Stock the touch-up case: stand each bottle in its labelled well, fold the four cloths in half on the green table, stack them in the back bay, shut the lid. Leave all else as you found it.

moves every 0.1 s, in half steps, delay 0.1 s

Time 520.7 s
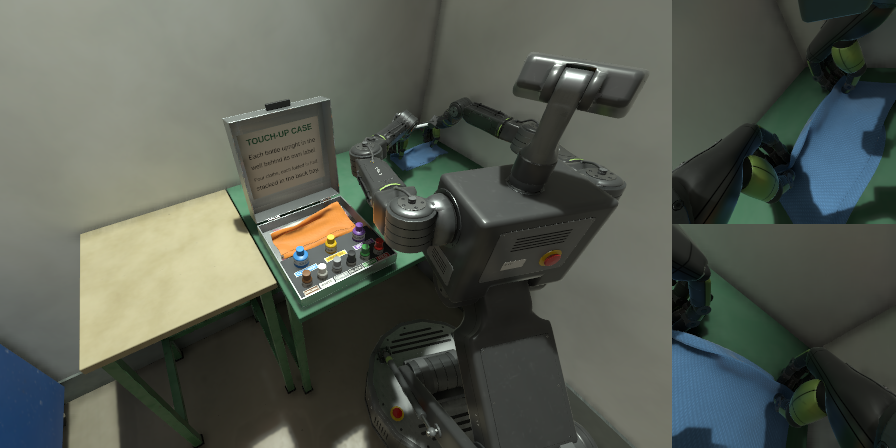C542 R599669564504600503454500589011t516538622i521563625m504565624r488562622l472564609e647618476 L561669540507600502511501401013t516463622i521438624m504432625r487437621l472435609e520619450

R504500494t500502500i500495499r500498500 L499502490t500498500i500502500
Rt500502500m500498500r500498500l500498500 L499502490i500502500r500502500
R502500494t500502500i499495499m500498500r500498500l500498500 L499502492t500498500i500502500m500503500l500502500
R501500492r500498500 L499502492i500503500m500504500r500502500
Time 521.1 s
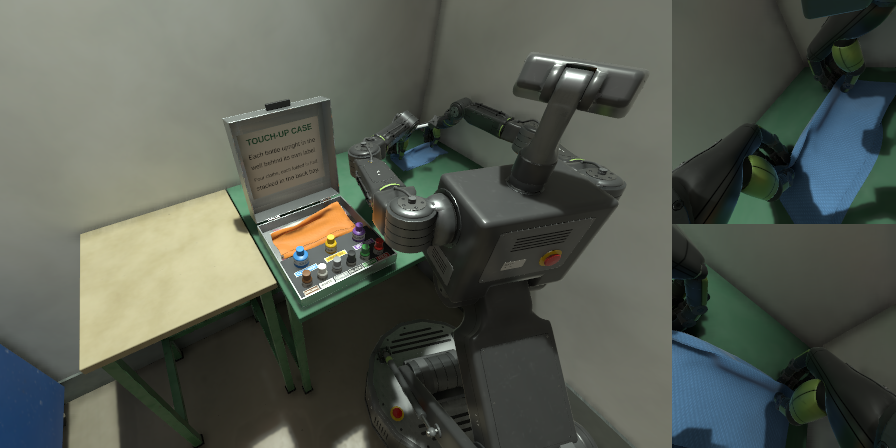C542 R599669564504600503454500589007t516540622i521561624m504563625r488560622l472562609e648618476 L561669539507600502511501401009t516461622i521439624m504434625r487439621l472437609e519619450

Rt500502499m500497499l500498500 L499502492t500498499m500504499l500502500
R502500494t500502499i500496499r500498500 L499502492t500498499m500504499r500502500
L499502492t500498499i500503499l500502500
R502500496t500502500 Lm500502500
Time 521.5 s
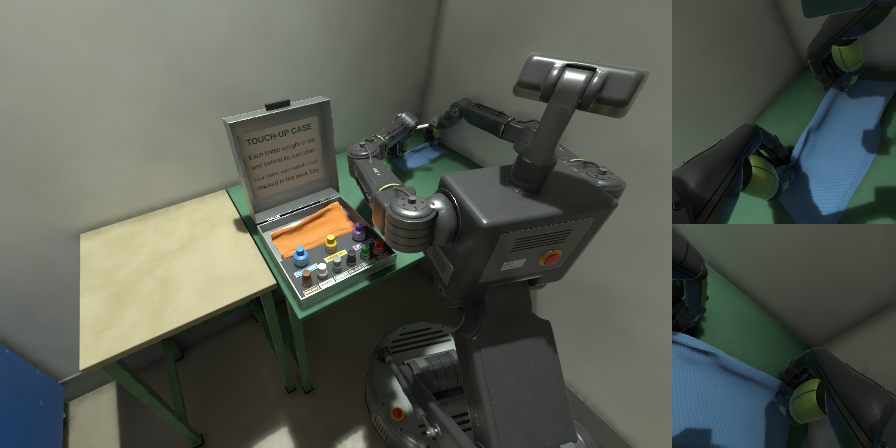C542 R599669563504600503454500589004t516541621i521559624m504561624r488558622l472560609e649618476 L562669539507600501511501401005t516459621i521440625m504438624r487441621l472439609e518619449

Lr500501500
R502500496
Ri500496499m500498500l501499500
Lt500499500
Rr500499500
Rt500502500l500499500
Ri500495499 Lt500498500m500501500
Rt500503499 Lr500501500
Rm500497500r500499500l500499500 Li499504499l501501500
Rt500503499 Lm500501500
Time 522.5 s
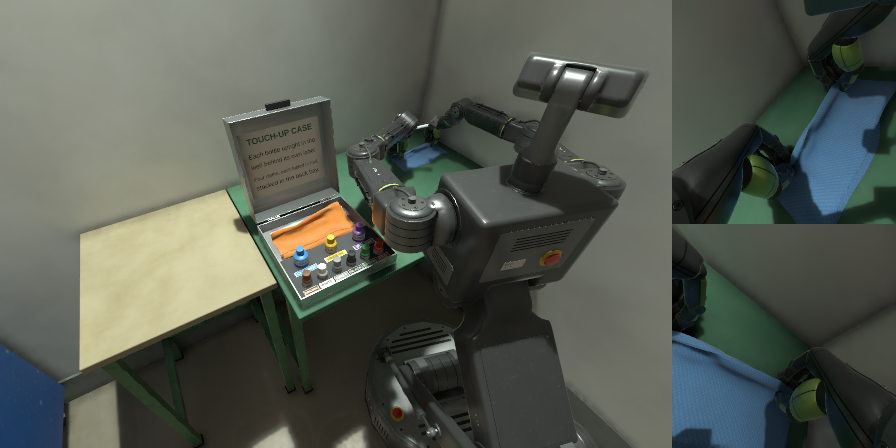C542 R599669563504600503454500589002t516543622i521559625m504560625r488556622l473557609e649618476 L562669538507600501512501401003t516457621i521440624m504440624r487443621l472441609e518619449

Ri500494498 Lr500501500
Rt500503499m500498499r500499500l500499500 Li500505499m500501500l500501500
Lt500498500m500501500
hold
Li500505499m500501500r500501500l500501500
Lt500497499i500506499m500502500
Ll500501500
Lr500501500l500501500
R500498496 L500498494t500497499i499506498m500502499r500502500l500501500
R500494496 L500496494l500501500
R500492498 L500494496t500497499
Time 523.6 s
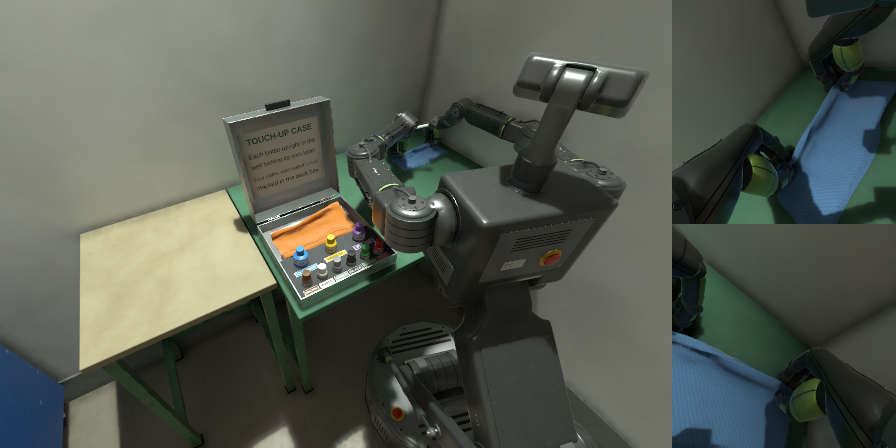C542 R599669563504600503454500589002t516542622i522559625m504559625r488554622l472556609e649618476 L562669538507600501512500401000t516457622i521442625m504442625r487445621l472443609e517619449

R500490498t500504499 L500490498m500501500
R500486496i499495499 L498488496
R500486496e500490498 L498486496
R498484494r500499500e498490500 L496484496
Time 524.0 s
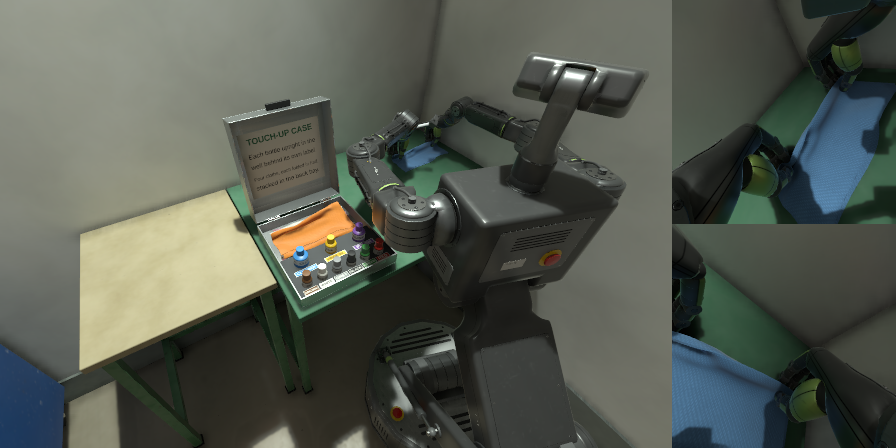C542 R600667563505600502454500589001t516542622i521557625m504558625r488554622l472556609e650617476 L562668538507600501511500401000t516457622i521442625m504443624r487446621l472444609e517618449

R496482494m500498499l500499500e496492500 L496484494t500496499l500501500
R496482494t501505498i500495498e496494500 L496484494i500505499
R496482494e496494500 L496482494
R496482494m500498500e496494500 L496482494m500501500
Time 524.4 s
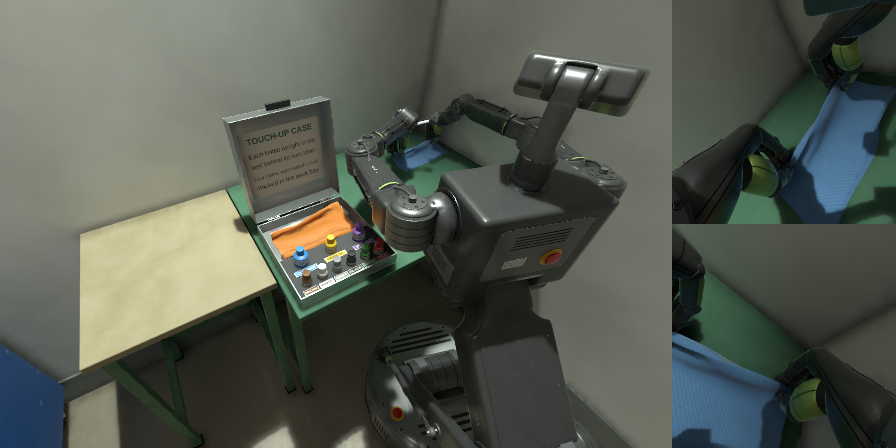C542 R599664562505600502454500589001t516542622i521557625m504558624r488554622l472556609e650615476 L561665538507600501512500401000t516456622i521442625m504443624r487447621l472445609e516617449

R496480494e496492500 L496482494i500506498m500502500r500501500l500501500
R496482494e498490498 L496482494t501495499
R496480494e496492500 L496480494
R496482494 L496484494i499506498r500501500
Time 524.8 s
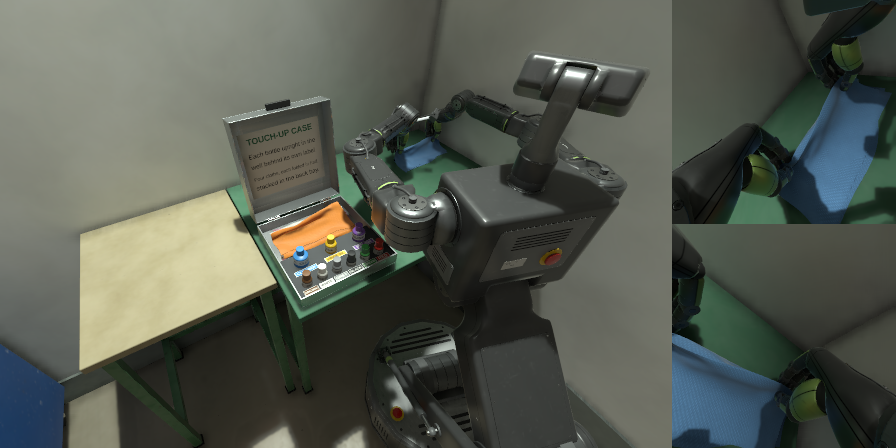C542 R598661562505600503454500589000t516542622i521557625m504557625r488554622l472555609e651613476 L560661537507600501512500401000t516456622i521443625m504444625r487447621l472446609e515615449

R498484494 L496484494m500502499r500501500l500501500
R498490494 Lt501494498i499507498
L498494496r500501500
hold
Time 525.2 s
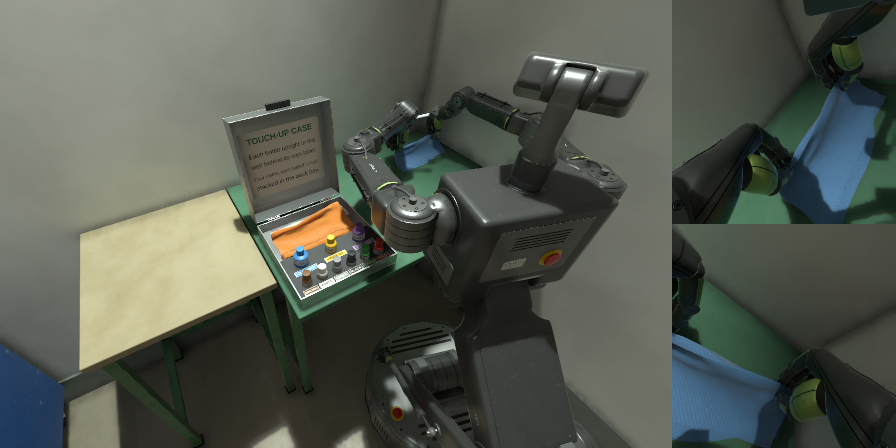C542 R598658561505600502454500589000t516542622i521557625m504557625r488554622l472555609e651612476 L560659536507600501512500401000t515456623i521443625m504445625r487448621l472446609e514614449

Lt501494498
R500494496 L500496498
R498486496500498500500 L498486496
R496474496 L496474494500498502500
R494464494500496500500 L494466494
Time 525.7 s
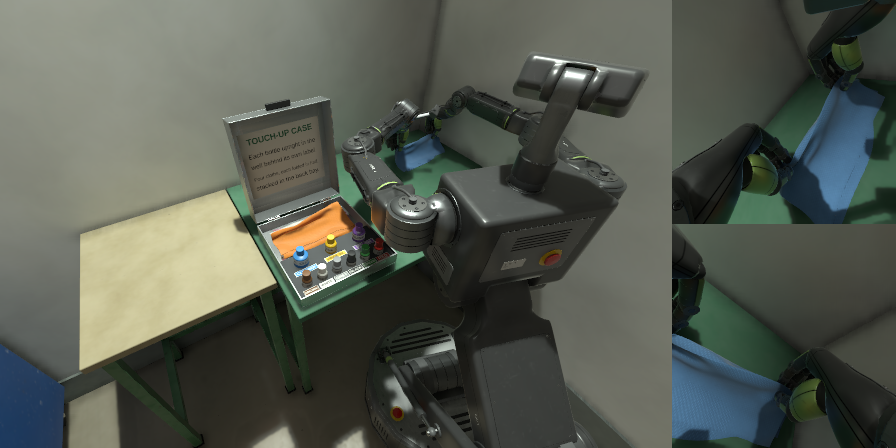C542 R598657561504600502454500589000t516542622i521557625m504557625r488554622l472555609e651612476 L560658536507600501512500401000t515456623i521443626m504445625r487449621l472447609e514614449

R493458492 L496462494500498502500l500501500e502474502
R493458492500496502500 L494458494
R494458494 L493458492500498502500
R494458494498498500500 L493458492498496500500
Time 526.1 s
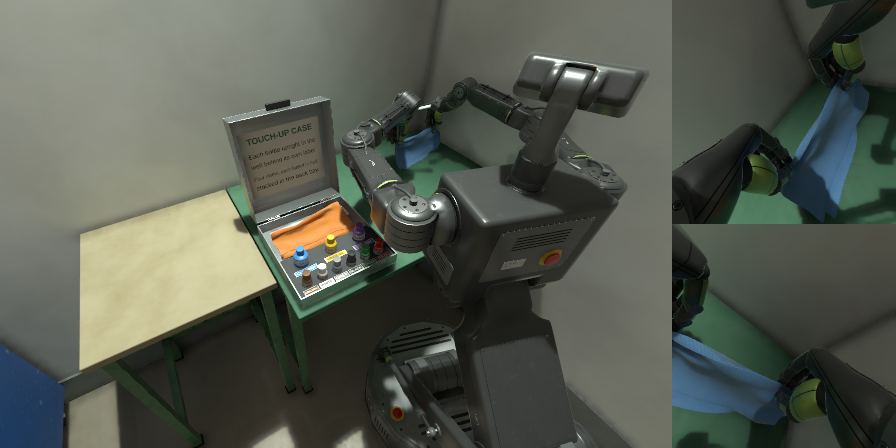C542 R596649560504600502451500587000t516542622i521557625m504557625r488554622l472555609e650608476 L558650536506600501513500401000t515456623i521443626m504445625r487449621l472447609e513608449

R493460492498496500500 L494458494498496500500
R493458492 L494458494500498502500
R496460494500496502500 L493460492500498502500
R496464494 L494464494500498502500
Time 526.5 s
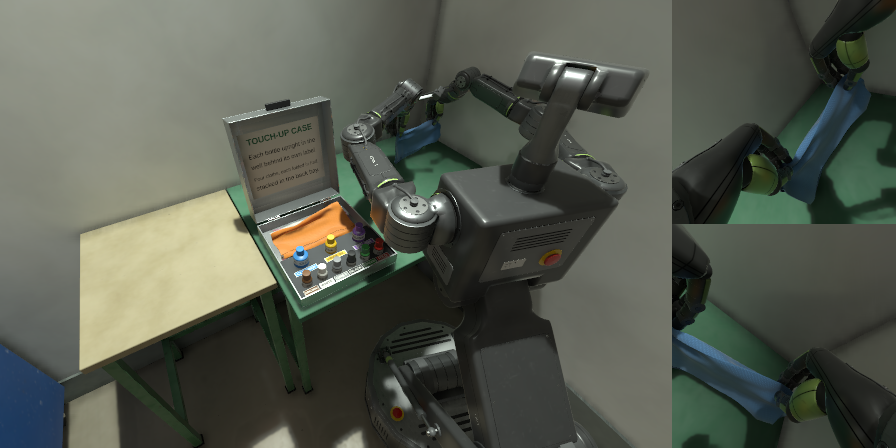C542 R595641560503600502449500586000t516542622i521557625m504557625r488554622l472555609e649604476 L557641535505600501516500401000t515456623i521443626m504445625r487449621l472448609e513604449

R496470494500498500500 L496472494
R496482494 L498484496
R498492496
hold
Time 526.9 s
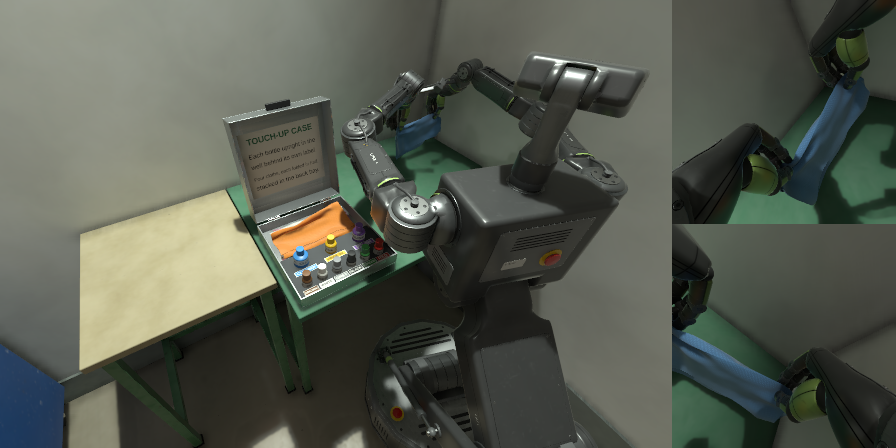C542 R594635559502600502448500585000t516542622i521557625m504557625r488554622l472555609e647602476 L556635534504600501517500401000t515456623i521443626m504445625r487449621l472448609e514601448

L500498496
hold
hold
hold
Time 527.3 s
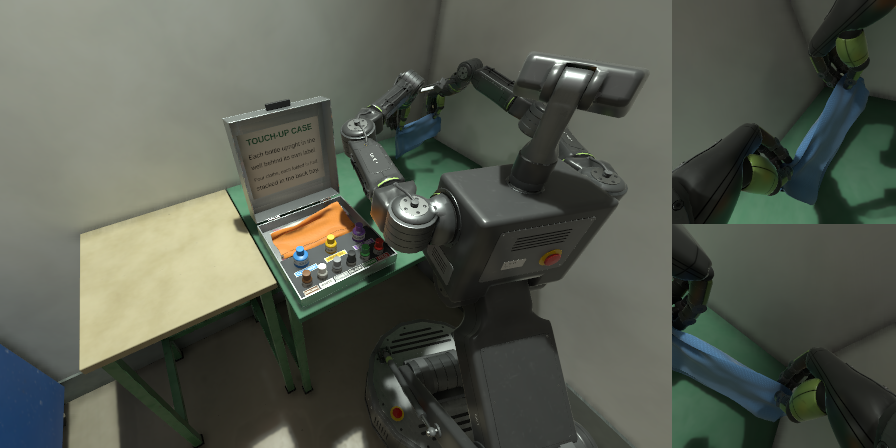C542 R594635559502600501448500585000t516542622i521557625m504557625r488554622l472555609e647602476 L556635534504600501517500401000t515456623i521443626m504445625r487449621l472448609e514601448

hold
hold
hold
hold
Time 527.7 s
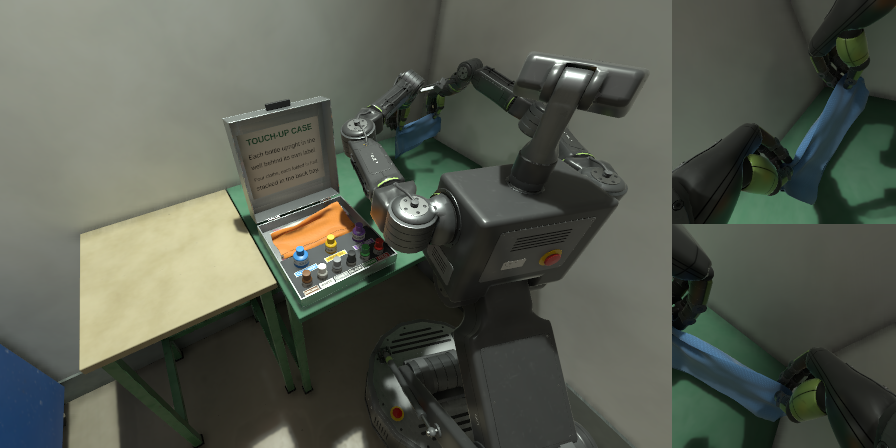C542 R594635559502600502448500585000t516542622i521557625m504557625r488554622l472555609e647602476 L556635534504600501517500401000t515456623i521443626m504445625r487449621l472448609e514601448

hold
hold
hold
hold
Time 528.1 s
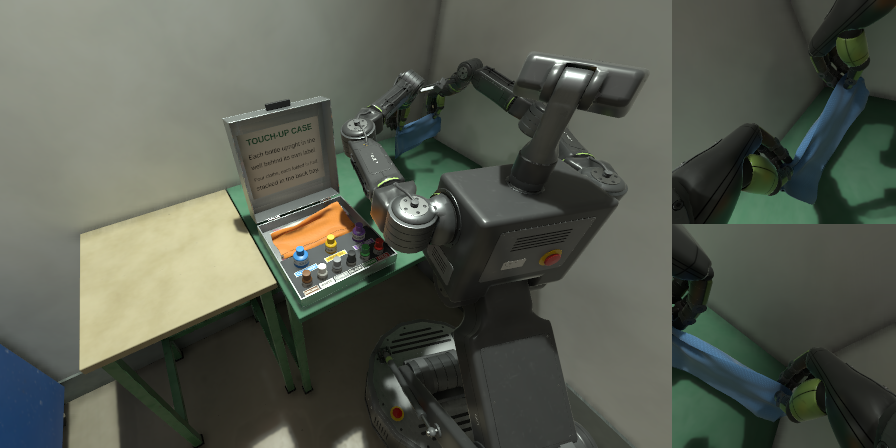C542 R594635559502600502448500585000t516542622i521557625m504557625r488554622l472555609e647602476 L556635534504600501517500401000t515456623i521443626m504445625r487449621l472448609e514601448

hold
hold
B498501501
B490506505
B478514510
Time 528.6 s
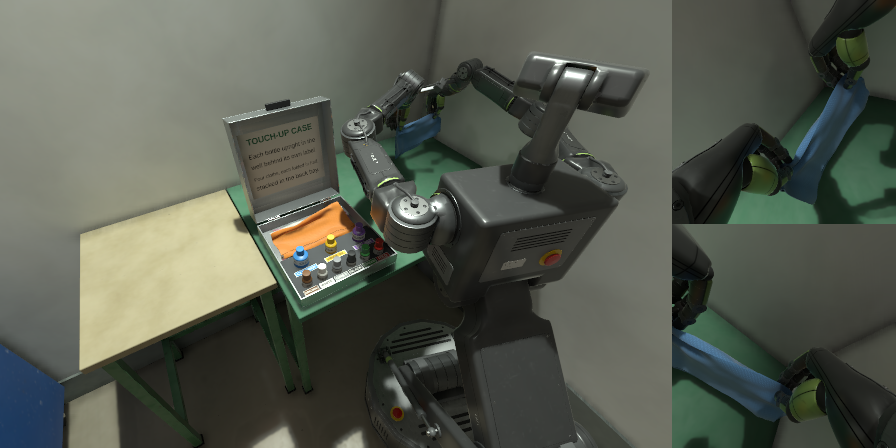C542 R594635559502600501448500585000t516542622i521557625m504557625r488554622l472555609e647602476 L556636534504600500517500401000t515456623i521443626m504445625r487449621l472448609e513601448

B466521515
B458527520
B453530522
B452530522
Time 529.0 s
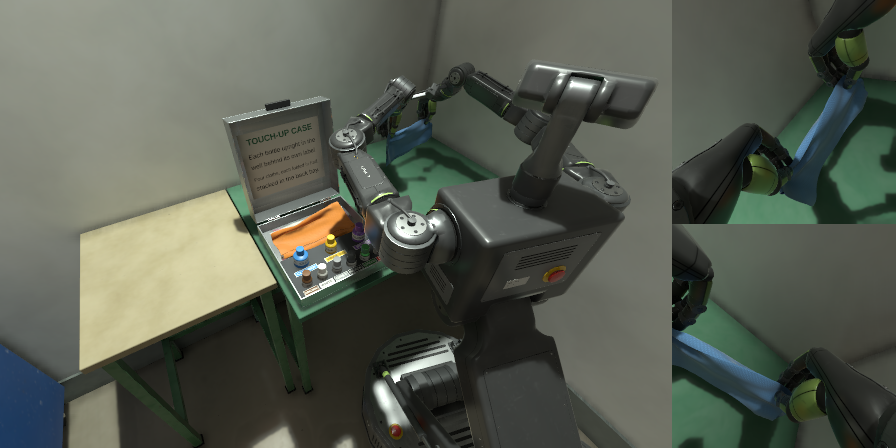C542 R581634544502600502444500583000t516542622i521557625m504557625r488554622l472555609e638601463 L544635517504600501521500402000t515456623i521443626m504445625r487449621l472448609e504601429

B455527521
B463522518
B473516513
B486509507
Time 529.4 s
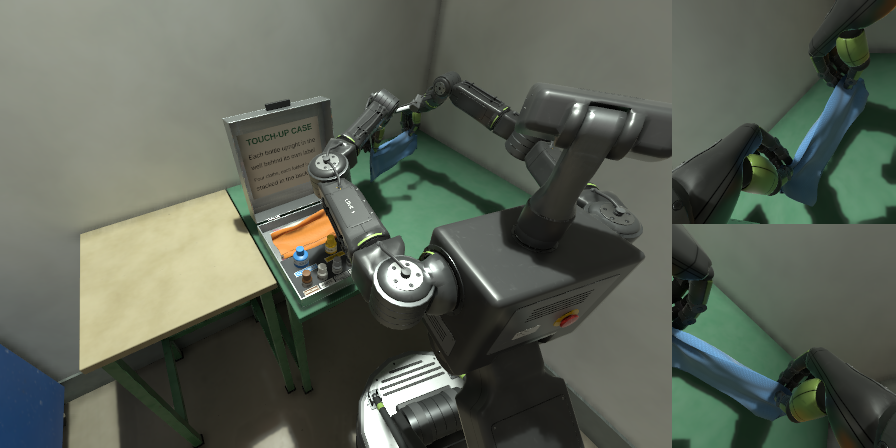C542 R563634520502600502439500579000t516542622i521557625m504557625r488554622l472555609e625602444 L528635491504600501527500404000t515456623i521443626m504445625r487449621l472448609e495601402

hold
hold
hold
hold
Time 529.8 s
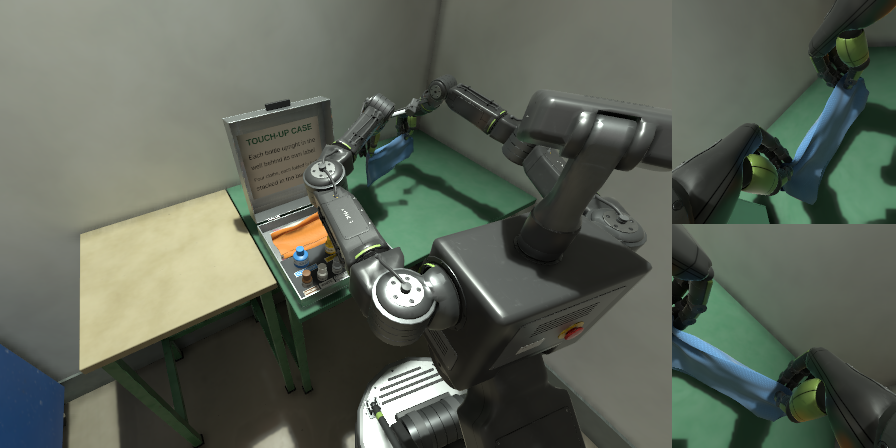C542 R560635517502600502438500578000t516542622i521557625m504557625r488554622l472555609e622602441 L525636488504600501528500404000t515456623i521443626m504445625r487449621l472448609e494601397

hold
hold
hold
hold
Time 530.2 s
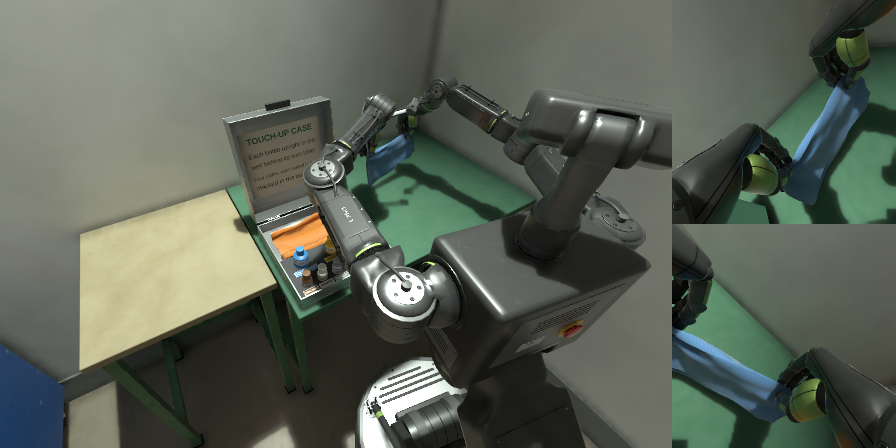C542 R560634517502600502438500578000t516542622i521557625m504557625r488554622l472555609e623602441 L525635487504600501528500404000t515456623i521443626m504445625r487449621l472448609e493601397

hold
hold
hold
hold
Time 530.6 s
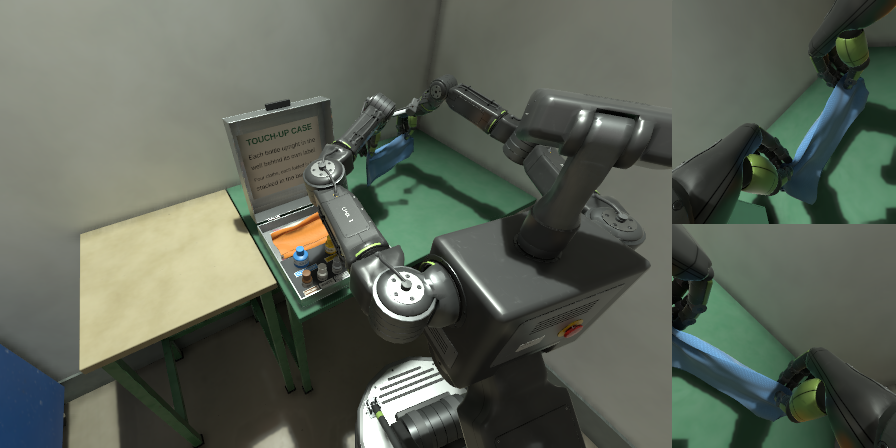C542 R560635517502600502438500578000t516542622i521557625m504557625r488554622l472555609e623602441 L525636488504600501528500404000t515456623i521443626m504445625r487449621l472448609e493601397

hold
hold
hold
hold
